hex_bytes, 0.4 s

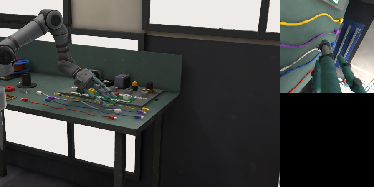R -124 509 1561, 78 50 -39, 61 -44 66, 49. Base. Camera 555, 1 29 96, 100 -3 0

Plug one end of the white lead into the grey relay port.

8097E19777C08217D2BE9800800800
